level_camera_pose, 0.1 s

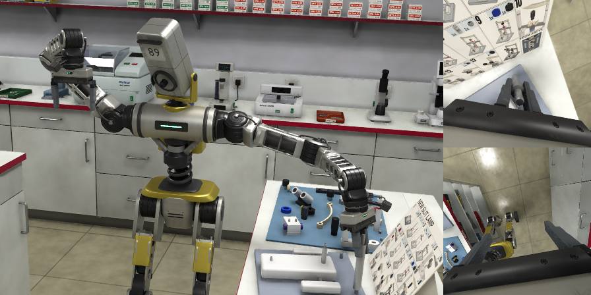R -452 363 1667, 0 100 0, -99 0 16, 110. L 425 690 1377, 18 97 -18, -72 0 -70, 22. Base. Camera 846, 1 28 96, 100 -4 0
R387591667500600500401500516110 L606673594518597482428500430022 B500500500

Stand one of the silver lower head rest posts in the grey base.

L606674594518597482428500430000
